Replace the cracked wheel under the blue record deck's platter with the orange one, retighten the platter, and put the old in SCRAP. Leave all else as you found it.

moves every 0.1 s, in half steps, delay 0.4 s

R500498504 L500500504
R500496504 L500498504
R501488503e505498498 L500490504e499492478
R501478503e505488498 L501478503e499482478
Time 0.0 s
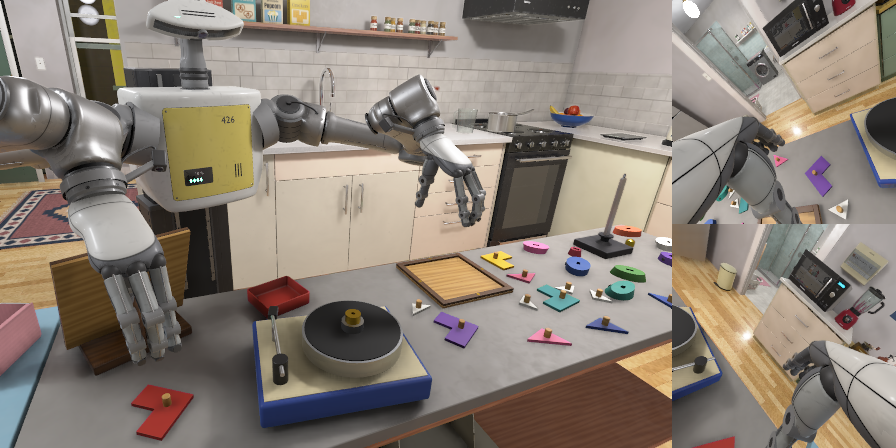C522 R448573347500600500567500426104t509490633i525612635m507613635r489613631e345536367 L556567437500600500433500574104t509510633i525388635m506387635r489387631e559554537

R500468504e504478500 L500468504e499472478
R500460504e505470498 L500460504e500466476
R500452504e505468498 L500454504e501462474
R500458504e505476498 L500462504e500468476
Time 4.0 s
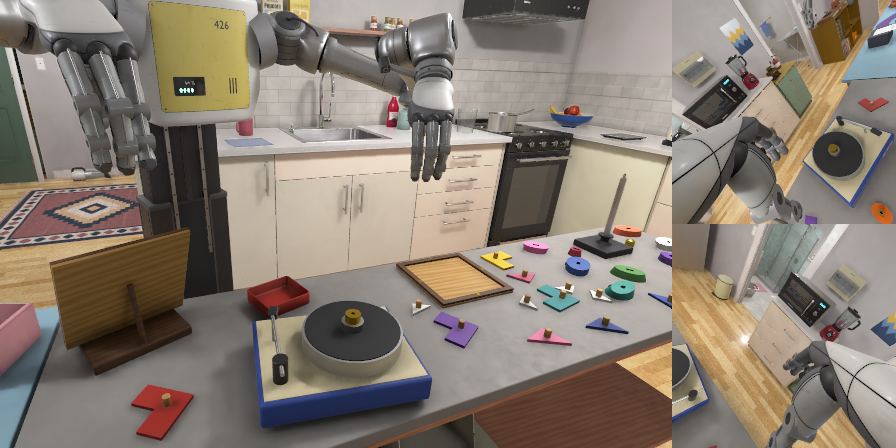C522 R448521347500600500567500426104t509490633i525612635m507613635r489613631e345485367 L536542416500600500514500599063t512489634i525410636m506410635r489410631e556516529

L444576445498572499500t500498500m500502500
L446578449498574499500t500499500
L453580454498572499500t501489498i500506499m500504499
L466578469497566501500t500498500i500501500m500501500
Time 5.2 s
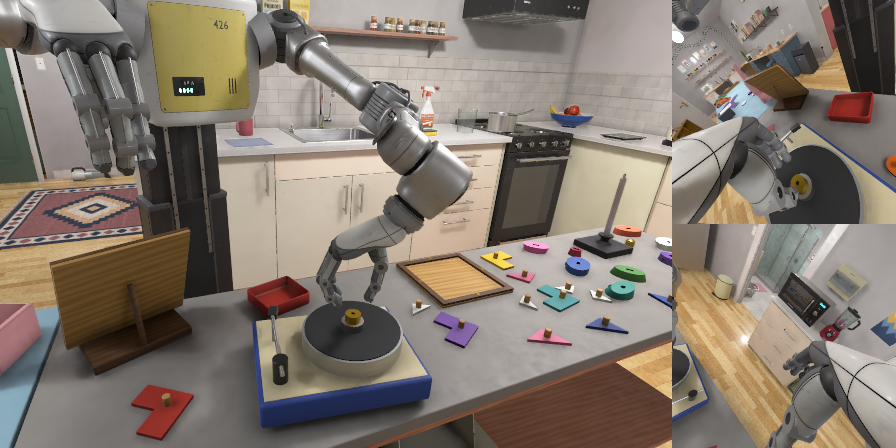C522 R448521347500600500567500426104t509490633i525612635m507613635r489613631e346485367 L511589390499600500600501504035t514475634i525423635m506423635r489422631e529524476

hold
hold
L499498506
hold
L500498509
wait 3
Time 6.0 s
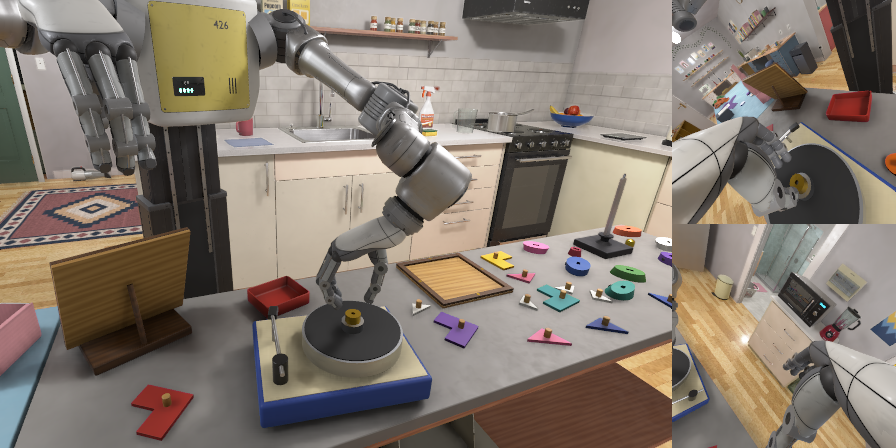C522 R448521347500600500567500426104t509490633i525612635m507613635r489613631e345485367 L511589390500600500600500504035t514475634i525423635m506423635r489422631e529524476

L500510504
L500522504
L498528504
L498526504
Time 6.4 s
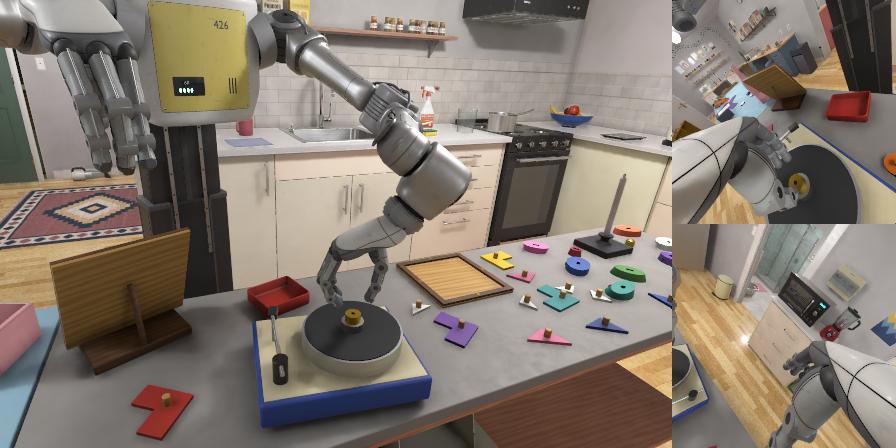C522 R448521347500600500567500426104t509490633i525612635m507613635r489613631e345485367 L512589391500600500600500504035t514475634i525423635m506423635r489422631e529524476

L499520506
L498514508
hold
hold
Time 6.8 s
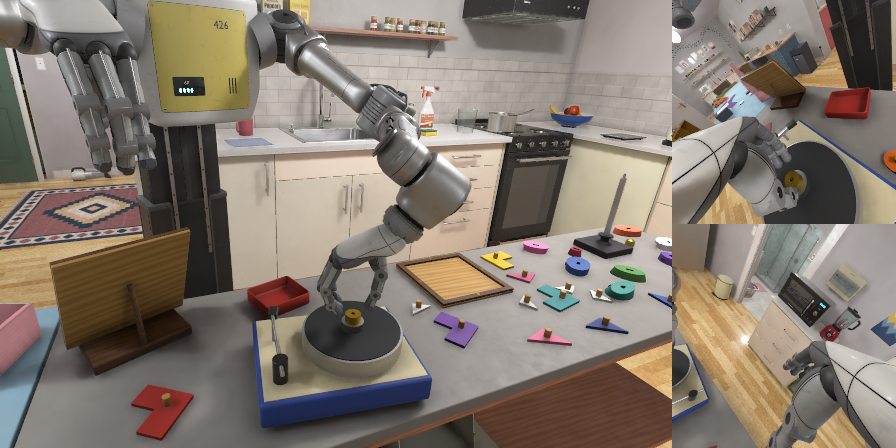C522 R448521347500600500567500426104t509490633i525612635m507613635r489613631e345485367 L512593390499600500600501504035t514475634i525423635m506423635r489422631e527526475

hold
Lt500497500i500503500m500503500r500503500
Lt501495500i500505500m500505500r500505500
L497498505501498498500i500505500r500505500
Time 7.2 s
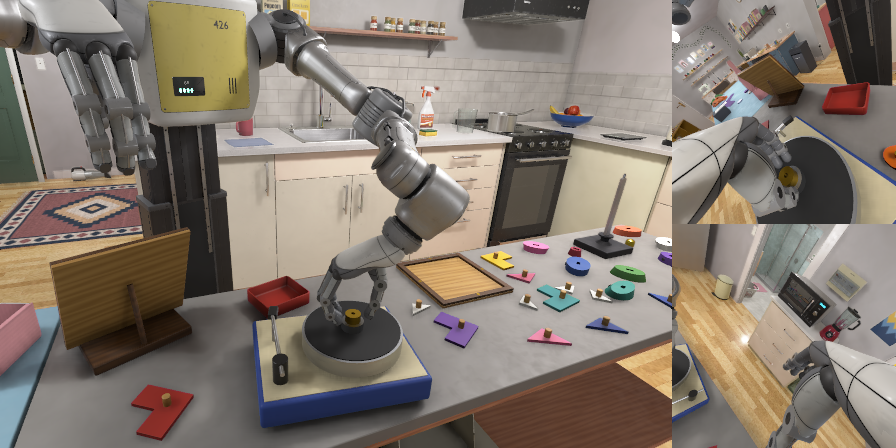C522 R448521347500600500567500426104t509490633i525612635m507613635r489613631e345485367 L512597390499600500600501504035t514475634i525423635m506423635r489422631e526527475

Lt501496500i500505500m500505500r500505500
L497498505500498500500t501497500i500505500m500505500r500505500
Lt501497500i500505500r500505500
L499498506498498499500t500501500i500505500m500505500r500505500
L499498506498496499500i500505500m500499500r500505500
